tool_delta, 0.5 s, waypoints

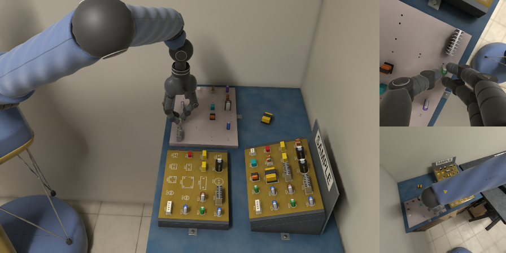R -32 880 1034, -3 100 -2, -96 -3 -28, 2, tips 0 -13 177, 15 15 179, -15 9 177. Base. Camera 928, 0 67 74, 100 0 0

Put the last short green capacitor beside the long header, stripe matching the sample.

R510505474501500516498t500503499i500496498m500500500 B500500500
